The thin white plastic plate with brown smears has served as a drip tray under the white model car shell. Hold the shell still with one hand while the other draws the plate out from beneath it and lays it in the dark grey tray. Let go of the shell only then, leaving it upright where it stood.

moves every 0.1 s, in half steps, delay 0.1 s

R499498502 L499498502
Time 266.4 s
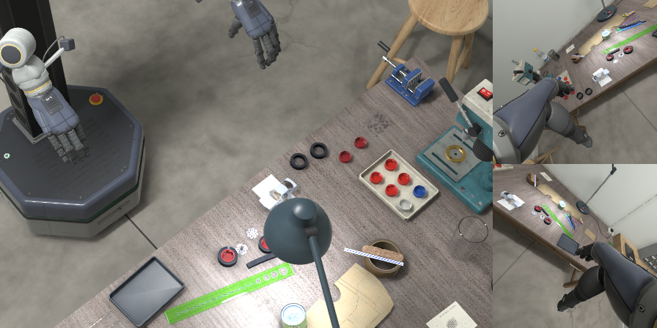C558 R435864485500600500568500427096t515488623i521606624m504606625r487607622l472604602e350848485 L534861552500600500432500573096t515512623i521394624m504394625r487393622l472396602e520855635

Rm500498500
Ri498500500m500481499r500489501l500498501
Ri496500500m500456485r500458494l502476507
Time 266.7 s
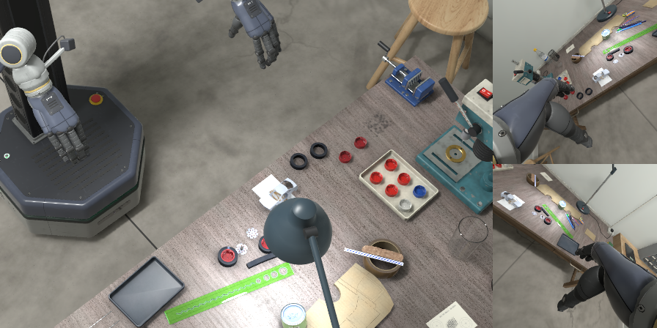C558 R435864485500600500568500427096t515488623i521606624m504604625r487606622l472604602e350848485 L534861552500600500432500573096t515512623i521394624m504394625r487393622l472396602e520855635

R497500501i495500500m502446462r502437467l506446496
Rm502461457r503451448l507440468
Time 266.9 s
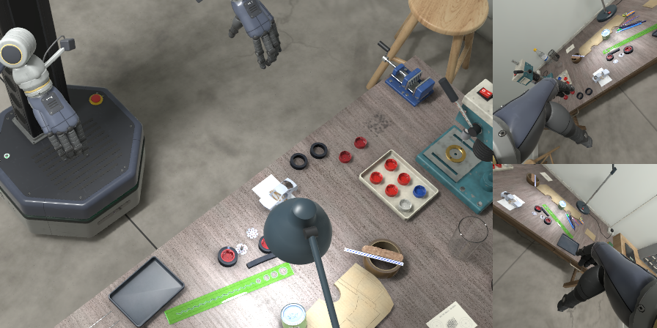C558 R435864485500600500568500427080t515488623i517606624m504559608r488560612l474574609e350848485 L534861552500600500432500573096t515512623i521394624m504394625r487393622l472396602e520855635

Ri498500500m502484471l505464455
Rl501490466
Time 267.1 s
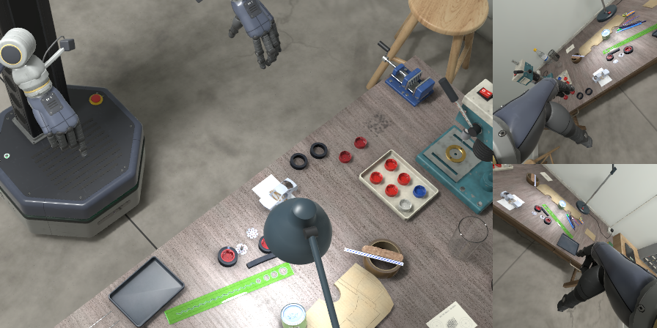C558 R435864485500600500568500427071t515488623i516604624m506544581r490539574l479538576e350848485 L534861552500600500432500573096t515512623i521394624m504394625r487393622l472396602e520855635

Rm500499494l500501485
Rt500501500i500499500m500500495r500501495 Lt500499500i500501500m500501500r500501500
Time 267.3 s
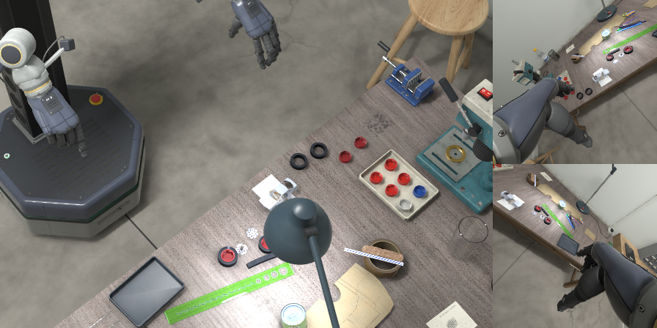C558 R435864485500600500568500427072t515488623i515605624m506544579r490539571l479538564e350848485 L534861552500600500432500573096t515512623i521394624m504394625r487393622l472396602e520855635

R507502504497496501500t500505501i500496501l500501497 L502504496t500491501i500509501m500509500r500509500l500507504
R519510507493492501500t500506501i500495501 L508510488497500501500t500488501i500513501m500512500r500512500l500509505
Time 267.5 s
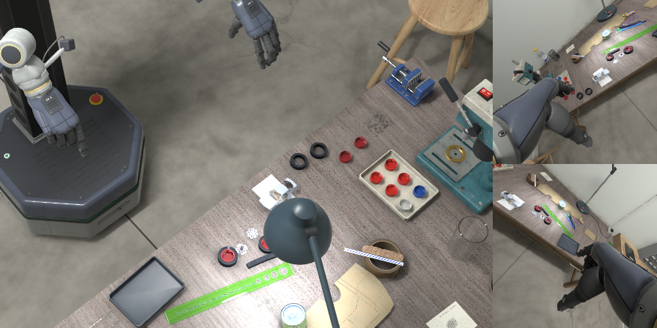C558 R435864485500600500568500427070t515489623i515604624m506544575r490540568l479539561e350848485 L534861552500600500432500573096t515511623i521396625m504395625r488394622l472396602e520855635

R539520510487486503500 L519522476495502502500t500487501i500513501m500512500r500512500l501509504
R560528514480478504500 L530534461493502501500t500494500i500505500m500505500r500505500l501504502
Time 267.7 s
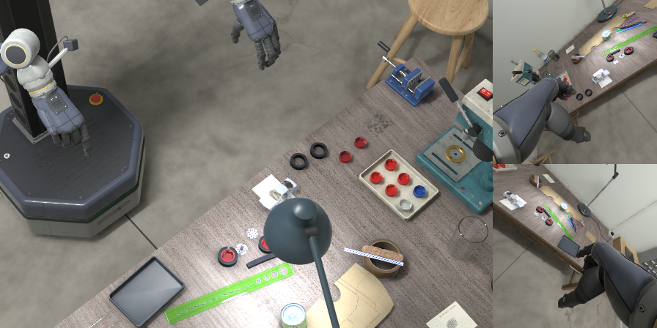C558 R438866486499600496571498430064t515493624i515601625m506544574r490540566l478539560e351849485 L535863550499600499432500573082t515502624i521406625m504404625r488404622l472403606e520856634

R571534515478474505500 L537542451490500502500t500496500i500503500m500505500r500505500l500502501
R572536517478472505500e552500494 L537546447490502502500t500495500i500502500m500502500l500503501e497520487
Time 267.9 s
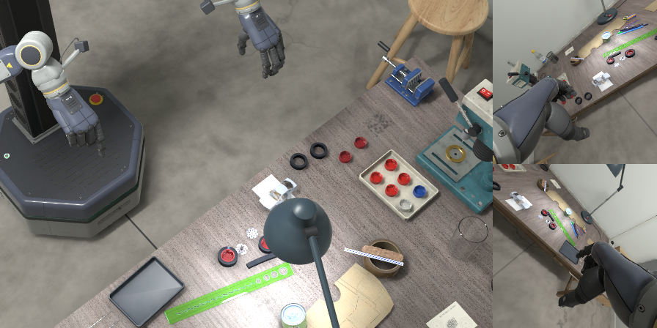C558 R446869487498599488578494437063t515494624i515600625m506544574r490540566l478539559e356849484 L539867544499600496433502574074t515497624i521410626m504407625r488407622l473405607e519859632

R570536516476472504500e551500496 L538546445490502502500t500486500i500507500m500504500e495524473
R569534518476472504500e552502499 L536544444488502501500t499500500i500501500m500501500e493532465
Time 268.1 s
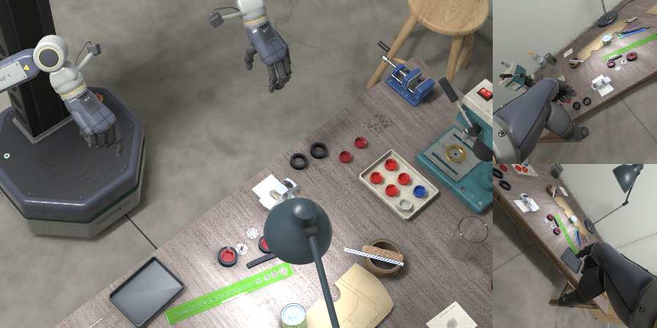C558 R454874488497598479584491447063t515494624i515600625m506544574r490540566l478539559e362849483 L544873538497600493433504574069t515494624i521411626m504410625r488410622l473408608e519861630

R570536516477472502500e554504500 L534546443488502501500t500504500i500498500
R571536515477472502500 L534546443488500501500l500501501
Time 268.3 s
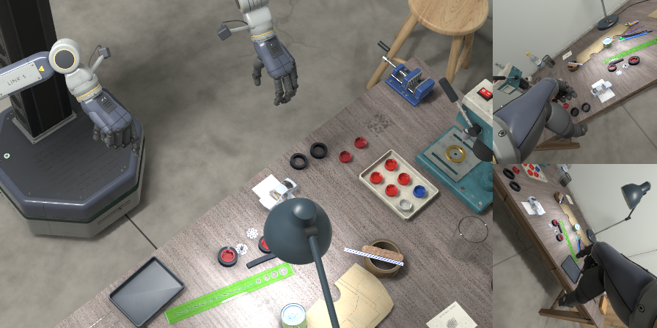C558 R464879490499595468591487460063t515494624i515600625m506544574r490540566l478539559e371849483 L549879530496599488434507575067t515493625i521412626m504411625r488410622l473409608e518866624

R571536515478472505500 L534546443488500501500
R570536516478472505500 L533544443488502501500l500500501
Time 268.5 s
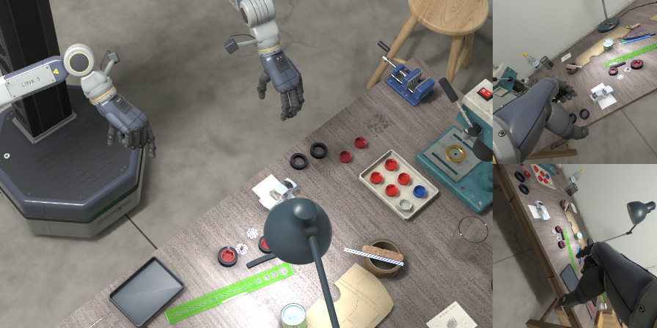C558 R471882491500592462594486468063t515494624i515600625m506544574r490540566l478539559e374849483 L552883525495599485434508575069t515495625i521411626m504411625r488410622l472409609e518868622

R568536516477472502500 L531546442490502502500l500499500e488508456
R568536516477472502500 L531546442488502501500e487506454
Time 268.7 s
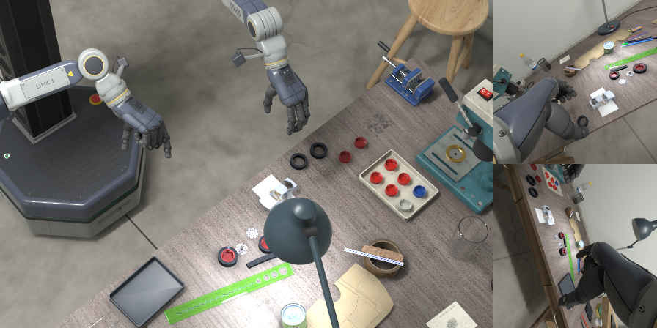C558 R479886492503589454597486480063t515494624i515600625m506544574r490540566l478539559e381850484 L556889518494598481435510575070t515495625i521411626m504411625r488410622l472409609e516870618

R568538516476472504500 L528546443488502501500e484508450
R568538516476472504500 L526546442490500502500e481504444
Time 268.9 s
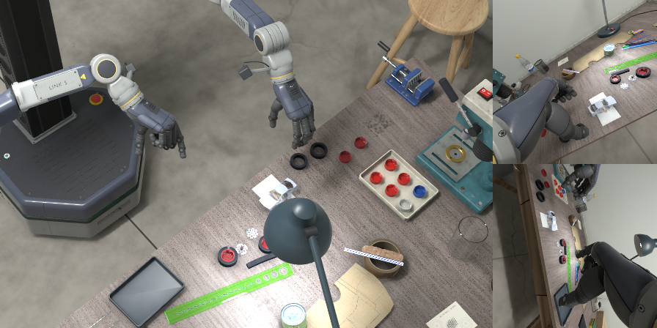C558 R487890494507584447599486492063t515494624i515600625m506544574r490540566l478539559e386851485 L560894512493597478435513575070t515495625i521411626m504411625r488410622l472409608e515870613

R569536514479472503500 L524540447490500502500e481498444
R567536513479472503500 L517532457491500500500
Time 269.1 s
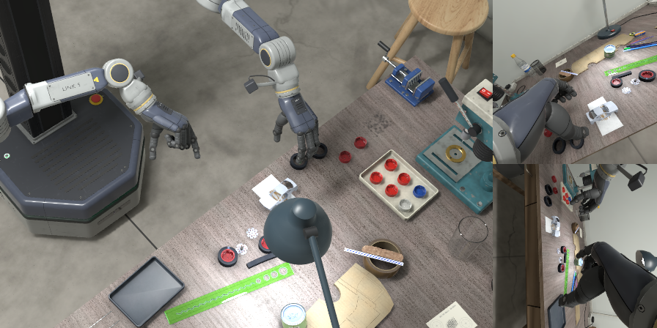C558 R495894495511579440599488503063t515494624i515600625m506544574r490540566l478539559e392852487 L563900505492596475435514575070t515495625i521411626m504411625r488410622l472408608e513870607

R567538513476472504500 L511522470494500499500
R569538514476472504500e552508526 L507512481496500500500
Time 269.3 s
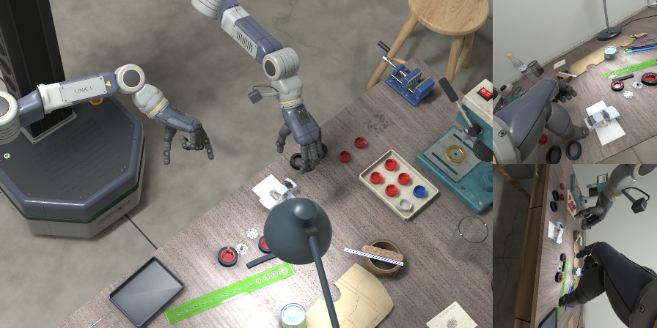C558 R503898496517574435598491515063t515494624i515600625m506544574r490540566l478539559e398853489 L565903500491596472436516575070t515495625i521411626m504411625r488410622l472408608e511870601

R569536514479472503500 L502504492
R567534513479472503500 L498500499498500499500
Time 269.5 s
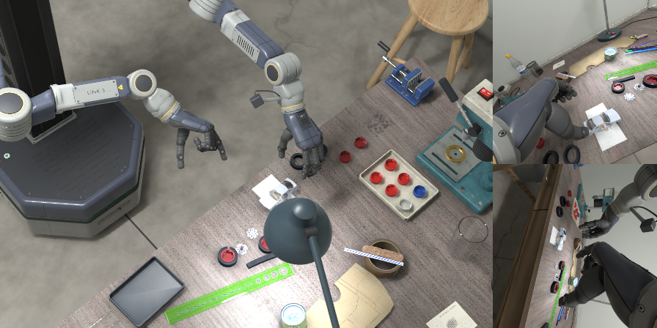C558 R512903498523568431596495526063t515494624i515600625m506544574r490540566l478539559e404854492 L566905499491595471436517575070t515495625i521411626m504411625r488410622l472408608e510870598

R564534511479474503500
R557532510480476504500
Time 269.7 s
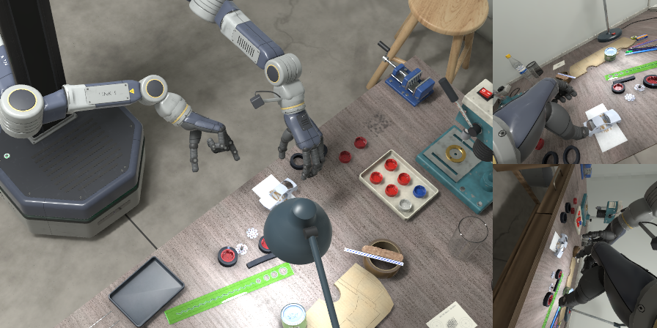C558 R521907500530562427592500538063t515494624i515600625m506544574r490540566l478539559e412856497 L566905498491595470436517575070t515495625i521411626m504411625r488410622l472408608e510870598

R545524509486480502500
R529514505491488500500
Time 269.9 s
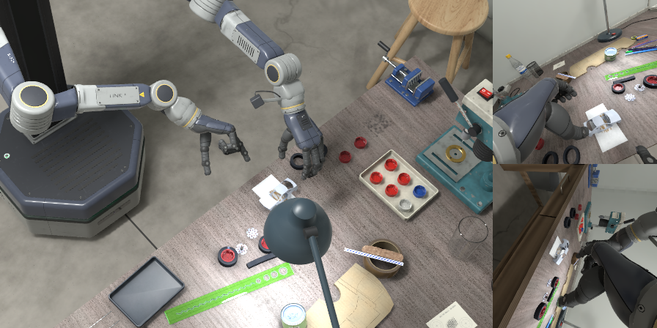C558 R527910501535558426589504546063t515494624i515600625m506544574r490540566l478539559e415857500 L566905499491595470436517575070t515495625i521411626m504411625r488410622l472408608e510870598

R513506500494494499500
R503502499
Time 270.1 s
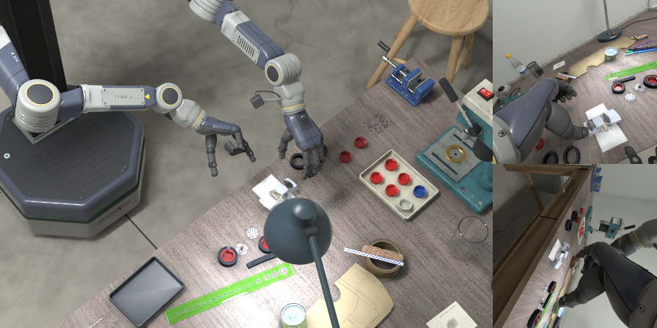C558 R529911501537556426588505548063t515494624i515600625m506544574r490540566l478539559e417858501 L566905499491595470436517575070t515495625i521411626m504411625r488410622l472408608e510870598

Re501494503
hold
